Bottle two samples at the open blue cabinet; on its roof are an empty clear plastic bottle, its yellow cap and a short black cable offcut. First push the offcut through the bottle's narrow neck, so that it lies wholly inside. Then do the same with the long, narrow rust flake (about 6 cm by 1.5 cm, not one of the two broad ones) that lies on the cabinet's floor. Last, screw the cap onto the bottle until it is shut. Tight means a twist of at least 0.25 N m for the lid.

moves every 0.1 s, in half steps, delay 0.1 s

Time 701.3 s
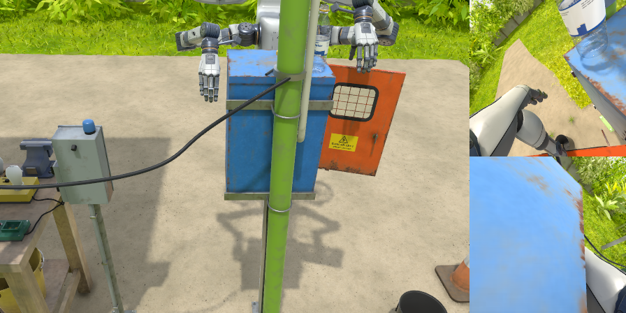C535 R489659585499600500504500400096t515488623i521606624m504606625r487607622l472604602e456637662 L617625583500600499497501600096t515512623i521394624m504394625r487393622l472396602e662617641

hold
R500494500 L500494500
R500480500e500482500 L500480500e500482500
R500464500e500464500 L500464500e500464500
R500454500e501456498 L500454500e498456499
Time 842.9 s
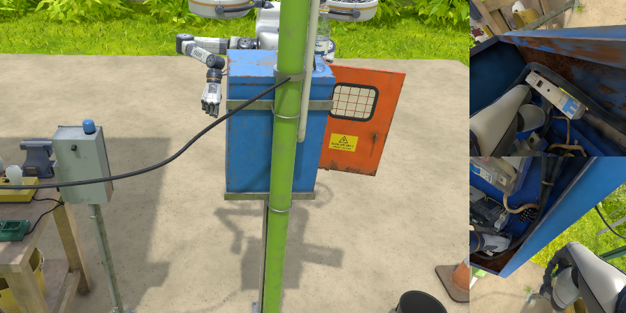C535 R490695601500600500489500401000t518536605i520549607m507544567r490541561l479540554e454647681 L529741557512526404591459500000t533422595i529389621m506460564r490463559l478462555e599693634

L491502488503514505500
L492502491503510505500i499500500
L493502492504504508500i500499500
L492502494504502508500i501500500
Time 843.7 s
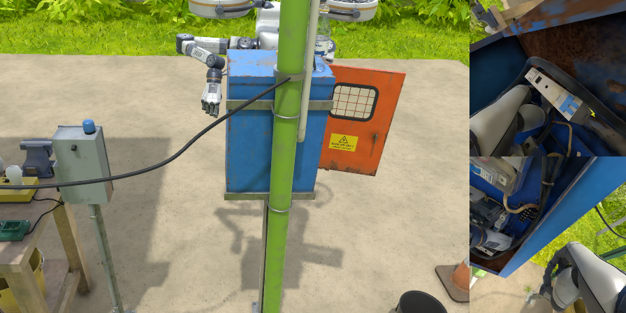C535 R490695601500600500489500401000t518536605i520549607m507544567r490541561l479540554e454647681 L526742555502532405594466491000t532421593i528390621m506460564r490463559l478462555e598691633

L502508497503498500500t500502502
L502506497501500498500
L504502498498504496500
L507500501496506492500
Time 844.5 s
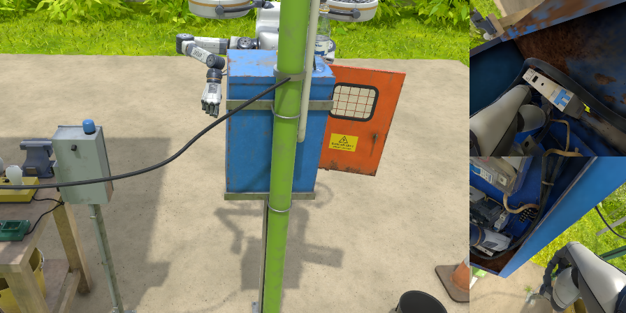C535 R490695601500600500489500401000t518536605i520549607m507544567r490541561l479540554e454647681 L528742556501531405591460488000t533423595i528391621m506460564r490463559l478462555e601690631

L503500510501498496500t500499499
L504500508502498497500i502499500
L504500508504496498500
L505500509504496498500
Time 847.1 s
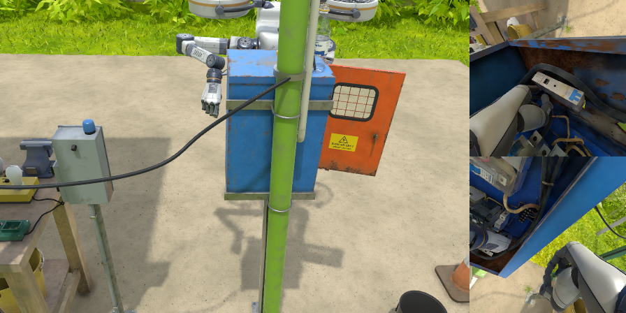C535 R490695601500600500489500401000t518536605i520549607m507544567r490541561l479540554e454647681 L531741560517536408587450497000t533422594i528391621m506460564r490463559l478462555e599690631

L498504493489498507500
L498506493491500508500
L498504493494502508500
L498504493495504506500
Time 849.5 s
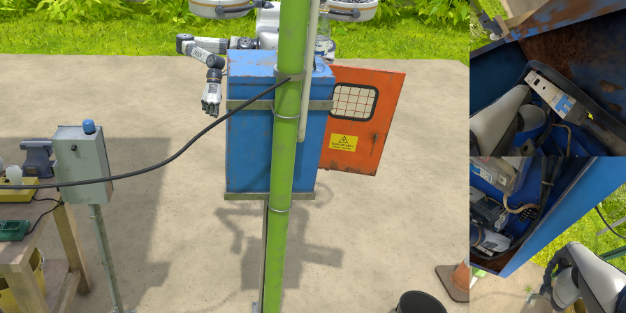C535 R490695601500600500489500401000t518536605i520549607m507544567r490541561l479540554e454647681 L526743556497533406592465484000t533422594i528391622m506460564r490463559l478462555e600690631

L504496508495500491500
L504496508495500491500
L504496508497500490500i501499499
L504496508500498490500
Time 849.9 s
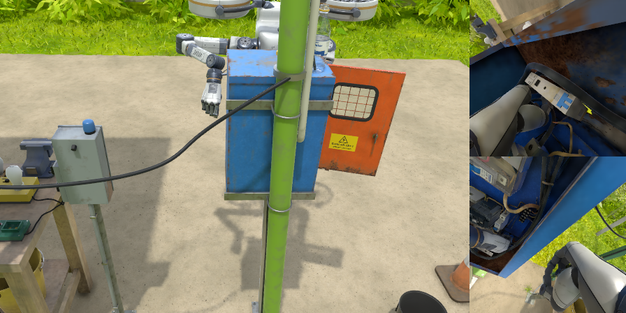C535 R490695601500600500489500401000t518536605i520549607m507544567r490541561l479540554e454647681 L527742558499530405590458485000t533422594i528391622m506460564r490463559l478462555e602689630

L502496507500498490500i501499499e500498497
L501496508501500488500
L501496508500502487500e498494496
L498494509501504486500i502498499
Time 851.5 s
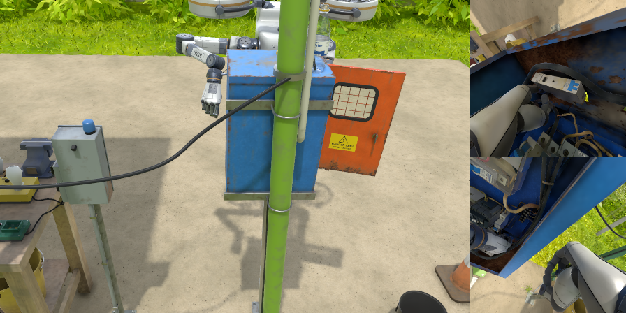C535 R490695601500600500489500401000t518536605i520549607m507544567r490541561l479540554e454647681 L529739561506534406581443485000t533422594i531389621m506460564r490463559l478462555e600687629

L505502494504486511500i499500500
L505506494503488510500i498502501
L502506497501492508500
L503508500502494504500
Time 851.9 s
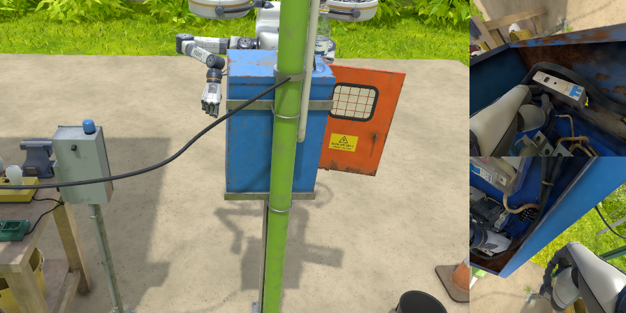C535 R490695601500600500489500401000t518536605i520549607m507544567r490541561l479540554e454647681 L530740560511537408586449490000t533422594i529390621m506460564r490463559l478462555e600689630

L502504501508496499500
L500498500513498493500
L504496498516498490500
L504496498517498491500
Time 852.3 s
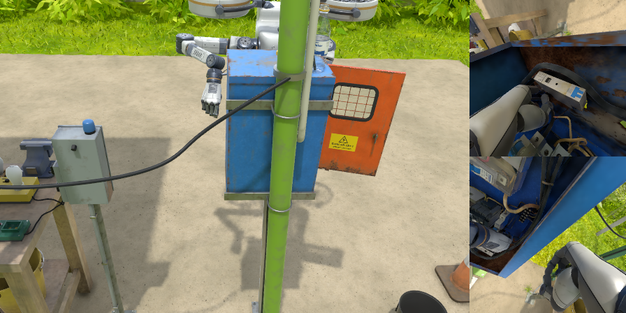C535 R490695601500600500489500401000t518536605i520549607m507544567r490541561l479540554e454647681 L530740560515544411584447488000t533422594i528390622m506460564r490463559l478462555e598686629

L504498501516498492500
L503498502513496493500
L502498507513496493500
L502498507511496493500i502499499
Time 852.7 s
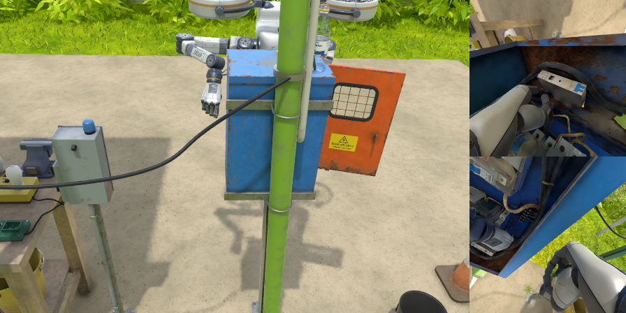C535 R490695601500600500489500401000t518536605i520549607m507544567r490541561l479540554e454647681 L531740561519552417581444483000t533422594i528391622m506460564r490463559l478462555e595683628

hold
L500500500501498498500
hold
hold
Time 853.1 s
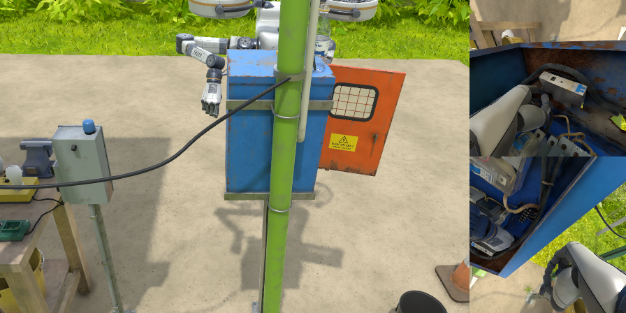C535 R490695601500600500489500401000t518536605i520549607m507544567r490541561l479540554e454647681 L531740561522554419580443483000t533422594i529391621m506460564r490463559l478462555e593682628

L500502503503500500500
L499502504506502499500i501500500
L499502504508502499500
L499502504510504500500
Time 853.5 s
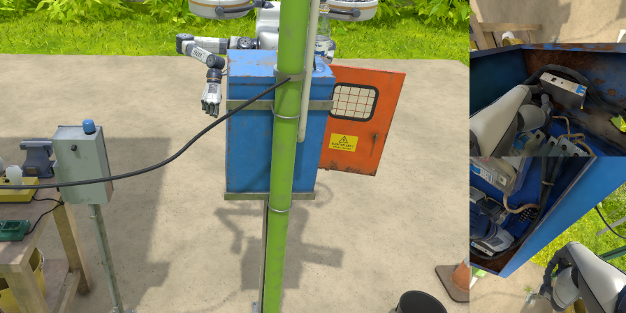C535 R490695601500600500489500401000t518536605i520549607m507544567r490541561l479540554e454647681 L531740562521557421580443481000t533422594i528392622m506460564r490463559l478462555e593682628

L499502504508506499500
L498500503505510497500
L496500505505512494500
L496500505504512495500i502497500
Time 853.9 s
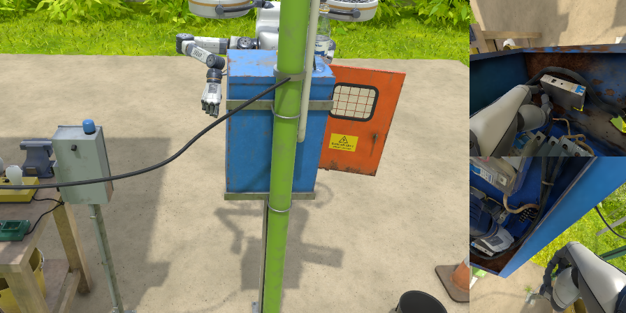C535 R490695601500600500489500401000t518536605i520549607m507544567r490541561l479540554e454647681 L530740563517561422577443472000t533422594i528393622m506460564r490463559l478462555e592681628

L496500505504512495500
L496500505502512494500i503495499
Li503496498
Li503495497
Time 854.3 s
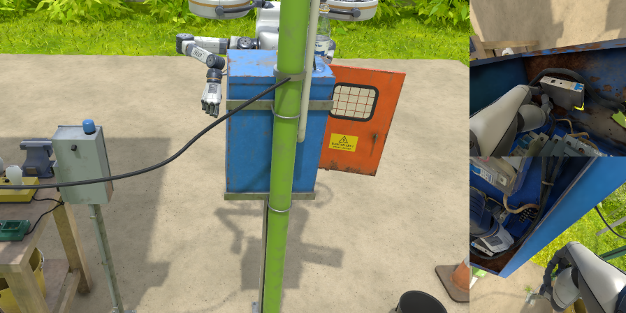C535 R490695601500600500489500401000t518536605i520549607m507544567r490541561l479540554e454647681 L530740564513561422573441466000t533422594i528393623m506460564r490463559l478462555e592680628

Li503494497
hold
L500502503
L500498503500496500500i503494497
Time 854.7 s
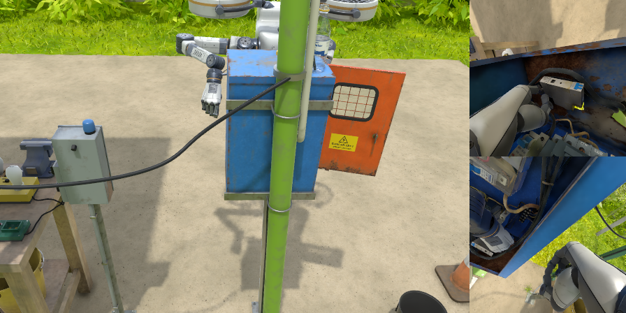C535 R490695601500600500489500401000t518536605i520549607m507544567r490541561l479540554e454647681 L530740564513561422573441466000t533422594i529392622m506460564r490463559l478462555e592680628

L500496503497494500500
L497496500494498501500
L494496498494504501500
L492498497494506501500i500497499
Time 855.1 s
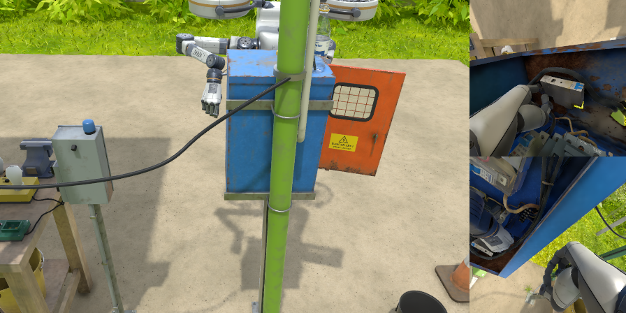C535 R491695601500600500489500401000t518536605i520549607m507544567r490541561l479540554e454647681 L530739563514559421574440469000t533422594i532388620m506460564r490463559l478462555e593680627

L492498494494506501500i499498499
L494502495494506501500i498498500
L494504498497506500500i497500500
L497506500498504499500
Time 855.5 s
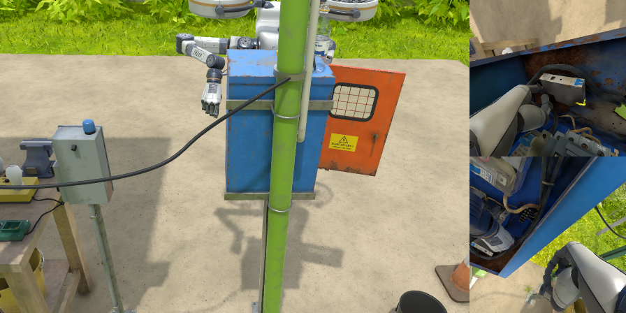C535 R490695601500600500489500401000t518536605i520549607m507544567r490541561l479540554e454647681 L529739562510556418572439467000t533422594i530388621m506460564r490463559l478462555e593680627

L498506499498504499500
L497506500501504498500i499499500
L498506503504502498500i500499500
L498504506505502497500
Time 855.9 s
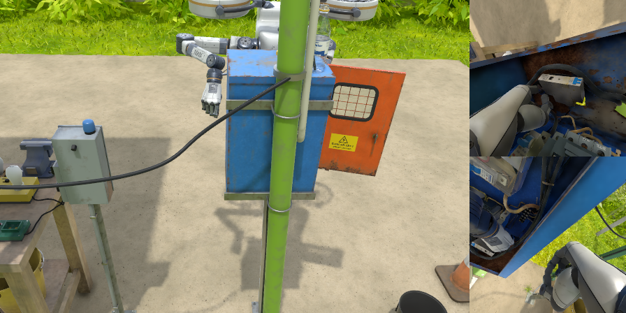C535 R490695601500600500489500401000t518536605i520549607m507544567r490541561l479540554e454647681 L528740562508558419571439464000t533422594i527392622m506460564r490463559l478462555e592680628

L499502507504502495500
L499502507502502497500i502496498
L499502507504500498500i503496498
hold
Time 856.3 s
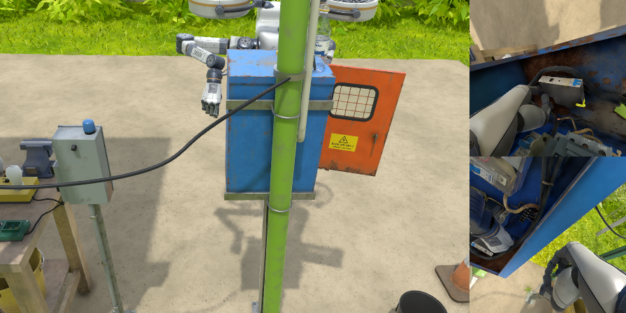C535 R490695601500600500489500401000t518536605i520549607m507544567r490541561l479540554e454647681 L529740563508560420569439462000t533422594i527392622m506460564r490463559l478462555e592680628

Li504495498
hold
L499502504i504494497
L499502504
L499500502500500497500i503493497
L499496502497500498500i503493497
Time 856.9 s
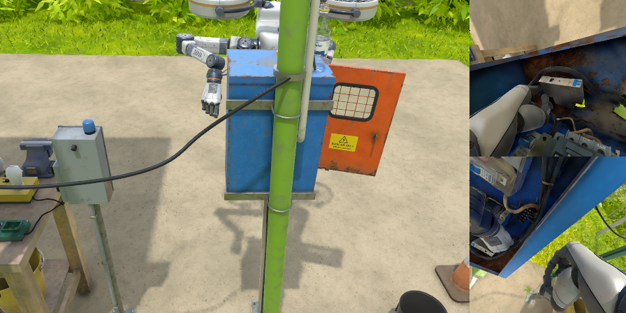C535 R491695601500600500489500401000t518536605i520549607m507544567r490541561l479540554e454647681 L529740563509560420569439462000t533422594i529391622m506460564r490463559l478462555e592680627

L499492504491498495500
L501488506487494495500i502494497
L498486506484492498500i501496498
L498484506484494500500i500498499
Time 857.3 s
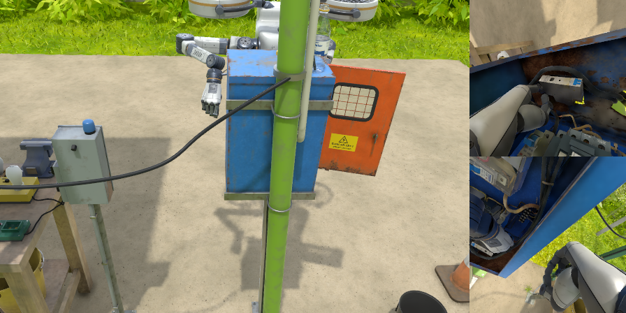C535 R490695601500600500489500401000t518536605i520549607m507544567r490541561l479540554e454647681 L529737564513552416569434470000t533422594i532387620m506460564r490463559l478462555e593680627

L499484507483494502500i499498499
L499486507482496504500i498499499e518502494
L501488506481500505500i498499500
L502488504481502505500
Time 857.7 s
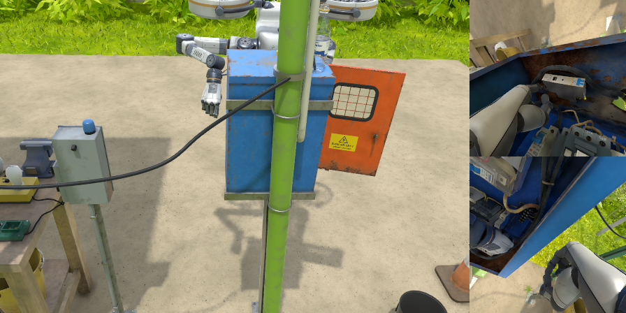C535 R490696601500600500489500401000t518536605i520549607m507544567r490541561l479540554e454647681 L529734565514541410571432480000t533422594i530386619m506460564r490463559l478462555e597681626

L503488505484502500500i499503502
L504486508489500494500i499505502e505508504
L501480511490500487500e495508506
L500476516490502484500e493502502
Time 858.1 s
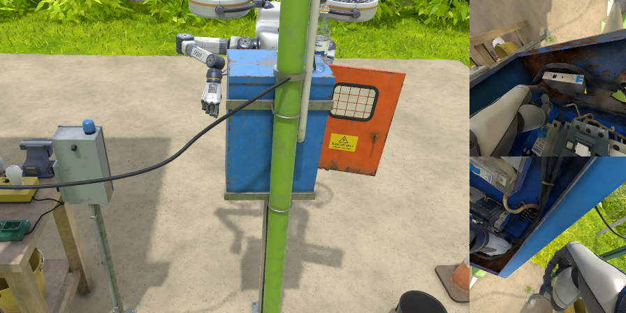C535 R490695601500600500489500401000t518536605i520549607m507544567r490541561l479540554e454647681 L530730567514531406568428486000t533422594i529389621m506460564r490463559l478462555e599683627

L501472521490502484500e498496499
L506470528493502487500e504504501
L510468533e514510501
L514468534e521506499
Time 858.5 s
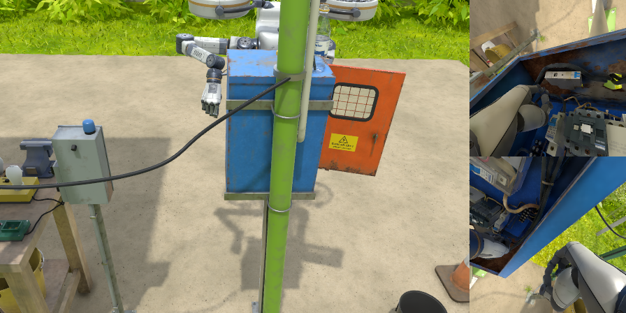C535 R490696601500600500489500401000t518536605i520549607m507544567r490541561l479540554e454647681 L531723574515525404561422489000t533422594i529390621m506460564r490463559l478462555e600683627

L517466536
L519468538
L516470538
L516470538
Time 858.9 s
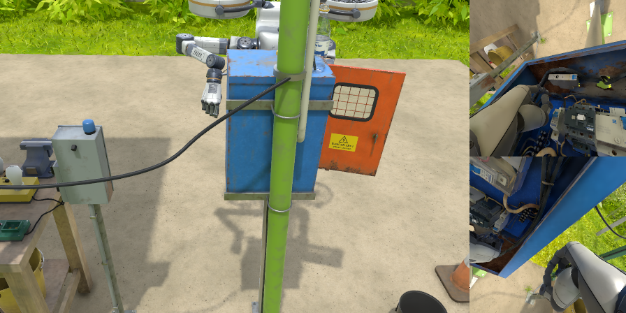C535 R490695601500600500489500401000t518536605i520549607m507544567r490541561l479540554e454647681 L535716581515525404561422489000t533422594i529390621m506460564r490463559l478462555e605683626

L516470538
L517470536
L517472534497498500500
L513478528496496502500
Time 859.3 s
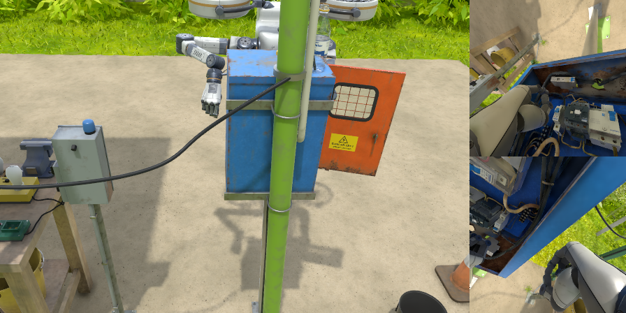C535 R490696601500600500489500401000t518536605i520549607m507544567r490541561l479540554e454647681 L538710589515524404561422490000t533422594i529390621m506460564r490463559l478462555e608683625

L508490516
L501498506
hold
hold
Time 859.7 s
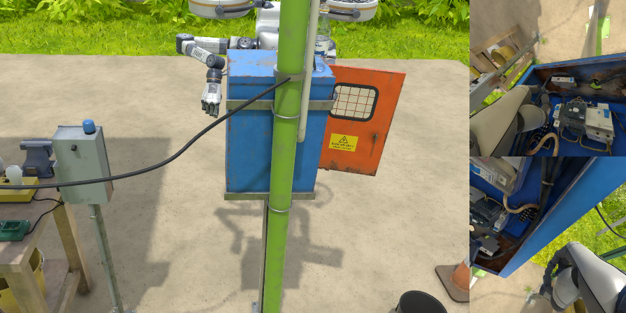C535 R490695601500600500489500401000t518536605i520549607m507544567r490541561l479540554e454647681 L539708592516523404562422492000t533422594i529390621m506460564r490463559l478462555e609683625

hold
L500502500
R500502500e500492500 Le502494501
Re500484500 Le502490504
Re500478500 Le502486507
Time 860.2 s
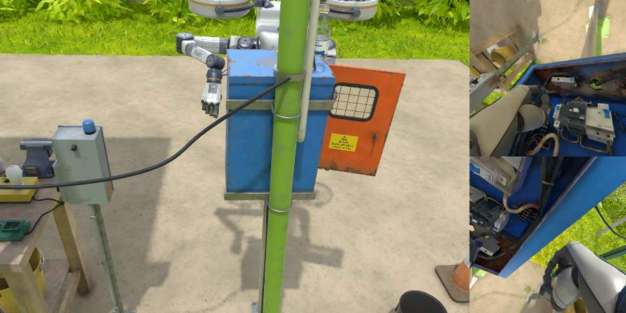C535 R490696601500600500489500401000t518536605i520549607m507544567r490541561l479540554e454645681 L539708591516523404562422492000t533422594i529390621m506460564r490463559l478462555e609682626

Re500474497 Le502484507
Re500470497 Le502482507
Re501468496 Le502480507
R501502498e499468494 Le501478508
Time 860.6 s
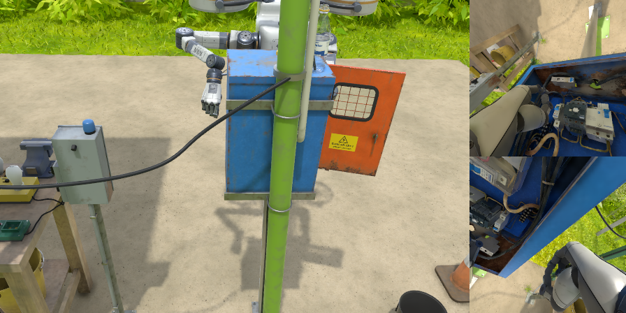C535 R490696601500600500489500401000t518536605i520549607m507544567r490541561l479540554e454639680 L539709591516523404562422492000t533422594i529390621m506460564r490463559l478462555e609678627

Re501468493 L502502501e503476510
Re501466493 L500502503e501474511
Re500464490 Le500472510
Re500466490 Le499474512
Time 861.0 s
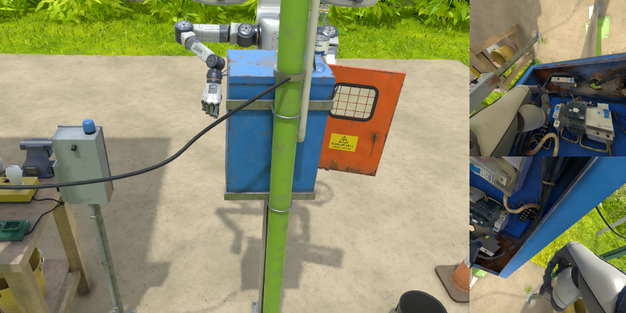C535 R491696601500600501490501401000t518536605i520549607m507544567r490541561l479540554e454631678 L539709592516523404562422492000t533422594i529390621m506460564r490463559l478462555e609672629

R498500499e500468490 Le499474512
Re500472490 Le498476509
Re502476491 Le498480509
Re501480493 L499498502e499482507
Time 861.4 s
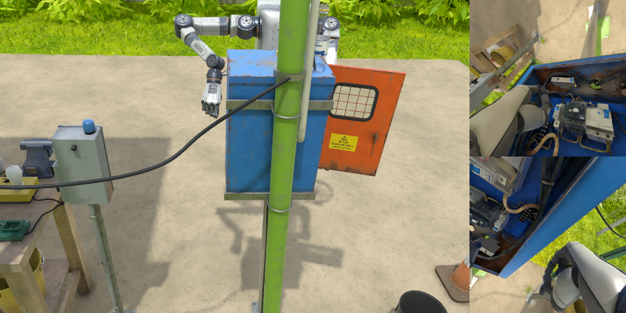C535 R490696601500600501490500401000t518536605i520549607m507544567r490541561l479540554e454625676 L539709591516523404562422492000t533422594i529390621m506460564r490463559l478462555e609667631

R500498500e501484496 Le498486506
Re501490496
hold
hold
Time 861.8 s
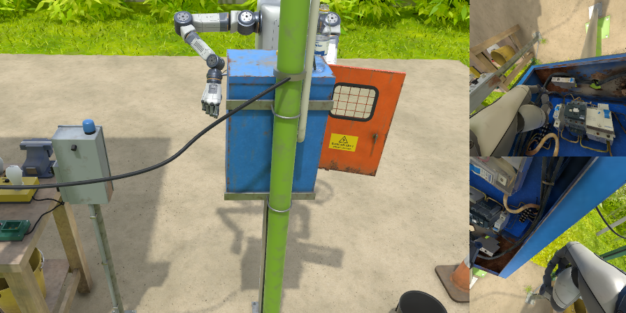C535 R490696601500600501490501401000t518536605i520549607m507544567r490541561l479540554e454623675 L539709591516523404562422492000t533422594i529390621m506460564r490463559l478462555e609664632

hold
hold
L501498498498500499500
Le503510510
L500500500e504524521
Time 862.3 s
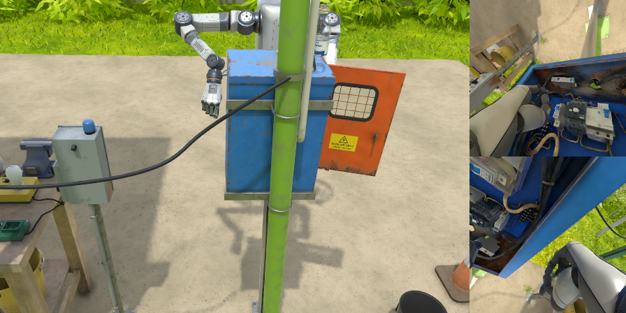C535 R490696601500600500490500401000t518536605i520549607m507544567r490541561l479540554e454623675 L539708591516523404562422492000t533422594i529390621m506460564r490463559l478462555e609665633

Le505530529
L502500501e503528528
Le503514515
hold
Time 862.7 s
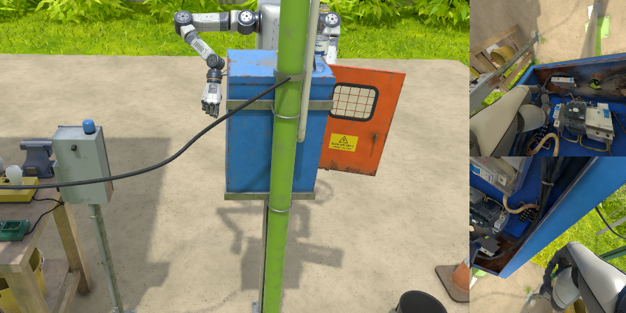C535 R490696601500600501490500401000t518536605i520549607m507544567r490541561l479540554e454623675 L539708592516523404562422492000t533422594i529390621m506460564r490463559l478462555e609671638

hold
hold
R495500503 L505500497506510489500
R488500509500498500500 L511500493512518479500
R483502512500496500500 L513500490513522474500
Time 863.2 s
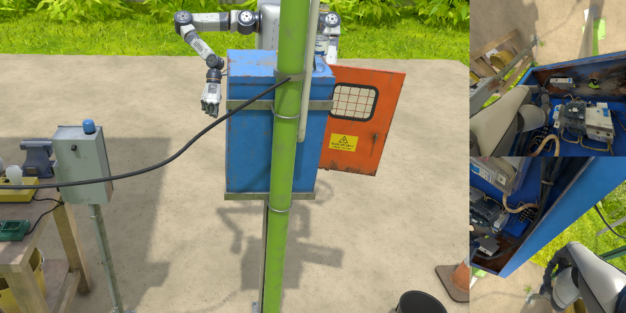C535 R489696602500600501490500400000t518536605i520549607m507544567r490541561l479540554e454622676 L540709591512526404554417485000t533422594i529390621m506460564r490463559l478462555e611669636

R481502511500496500500 L510500490511522473500
R477500510500496500500 L509502489509524472500
R476500512500496500500 L507502488511522473500
R473502512500496500500 L505502487511522473500
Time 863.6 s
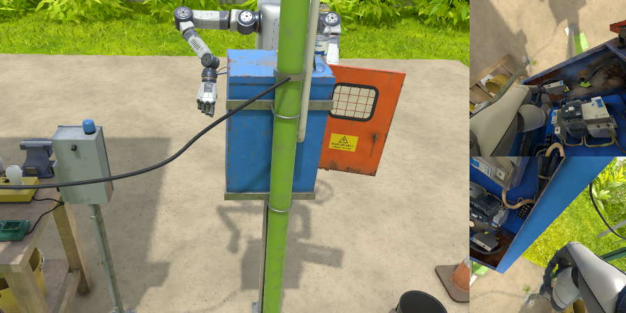C535 R484696604500600500493500400000t518536605i520549607m507544567r490541561l479540554e454618680 L542709589501532405532410470000t533422594i529390621m506460564r490463559l478462555e611663632

R470502509500496500500 L504502485511522473500
R468502508500494500500 L503502487511522473500
R469502507500494500500 L501504486511522473500
R469502507500496500500 L500504484511522473500
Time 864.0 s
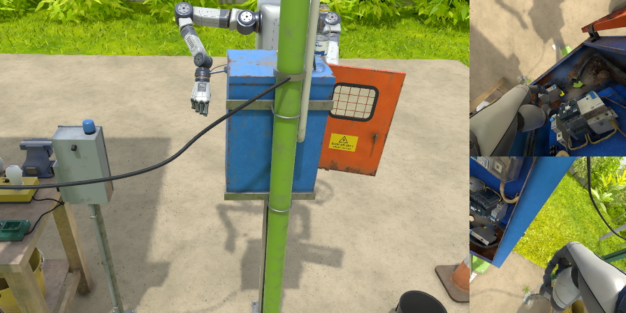C535 R477696606500600500497500400000t518536605i520549607m507544567r490541561l479540554e454615684 L542710585492541409504409458000t533422594i529390621m506460564r490463559l478462555e608658628

R469502507500496500500 L501502486511522473500e479488494
R471502508500496500500 L501502486511524473500e479496501
R475502506501496498500 L500502487511522476500e477492500
R476502504503496500500 L503500487510522475500
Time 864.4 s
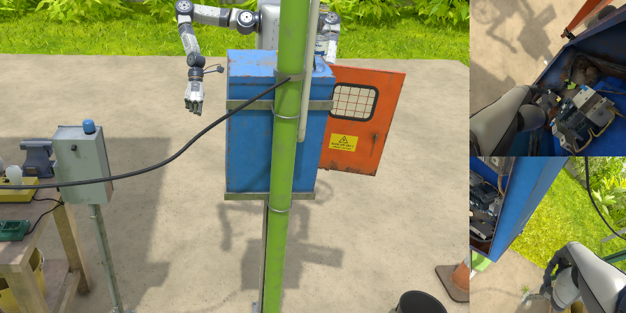C535 R471697607500600500500500400000t518536605i520549607m507544567r490541561l479540554e454612686 L542711583487550414482414453000t533422594i529390621m506460564r490463559l478462555e603656627

R476502504502496501500 L505500487511522473500
R479500504500496500500 L507498488511522473500
R481502505500496500500 L510496490511524473500
R483502505 L512494491511524473500
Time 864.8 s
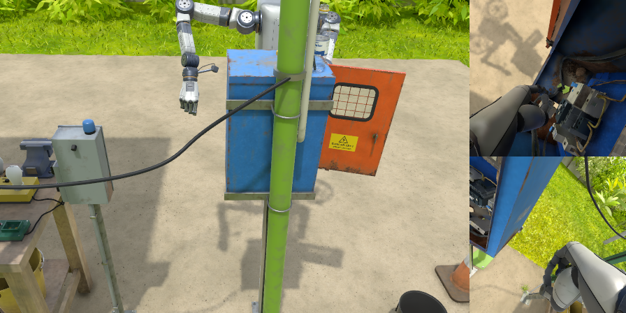C535 R467697608500600501503501400000t518536605i520549607m507544567r490541561l479540554e455611686 L544711580484560421456424452000t533422594i529390621m506460564r490463559l478462555e598652626

R483500505500498500500 L512494494511522473500
R483500505500496500500 L514494495509522472500
R485502503 L512494497508520476500e483504505
L507496498507512485500
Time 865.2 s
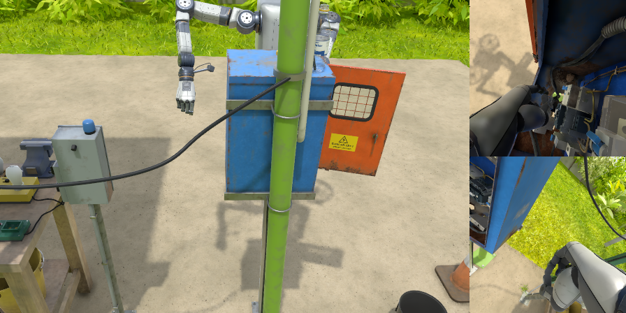C535 R463697609500600501505501400000t518536605i520549607m507544567r490541561l479540554e455609686 L547710579484569430433440456000t533422594i529390621m506460564r490463559l478462555e595650626

L503500500
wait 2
Ri500500501
Rt511506501i499507505m500499505r500500501
Rt532520499i496541514m498507535r500498516l501498506
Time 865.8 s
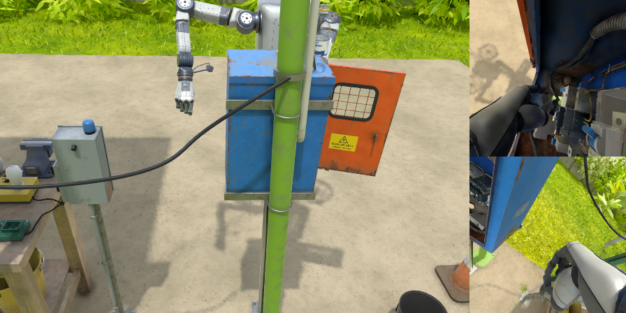C535 R463697609500600501505501400000t518536606i520549607m507544567r490541561l479540554e455609686 L547710579485570430432441456000t533422594i529390621m506460564r490463559l478462555e594650626

Rt543536490i500574504m496548558r497519550l499502529
Rt536547477i506580487m497595540r493569555l490533548
Rt511550469i508552481m499598506r493600525l479575531
Rt494536475i508524483r495583493l482580503
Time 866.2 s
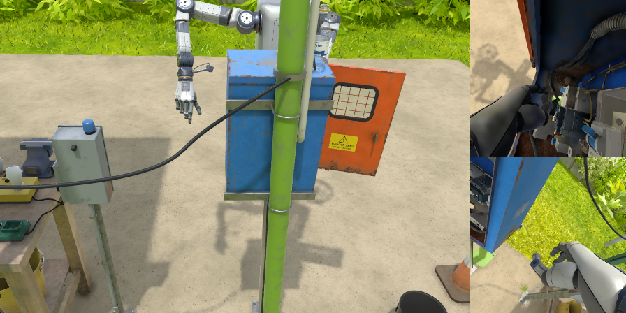C535 R463697609500600501505501400028t566575594i521628610m502608627r485577620l476552595e455609686 L547710579485570430432441456000t533422594i529390621m506460564r490463559l478462555e594650626

Rt488521484i504503497l489546489
Rt492505498i503496504m501500499r500510492l500512492
Rt496493509i502490509m501451518r501481511l502494505
Rt491484517i502480515m501404497r505425512l506461513
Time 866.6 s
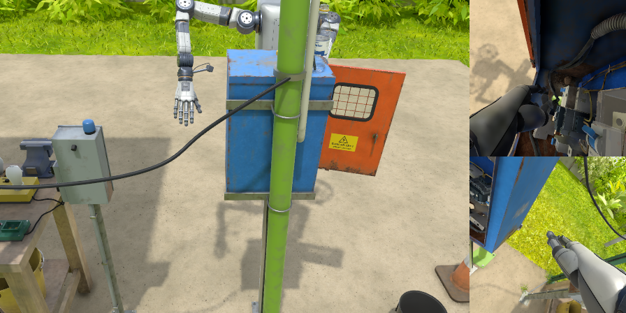C535 R463697609500600501505501400022t556603574i527636604m504644611r483639603l461615592e455609686 L547710579485570430433441456000t533422594i529390621m506460564r490463559l478462555e594650626

Rt482479517i502477515m501403458r507400474l514427492
Rt480482511m501441442r506424442l515430461
Rt485492503i501489505l517462453
Rt493497501l507494468
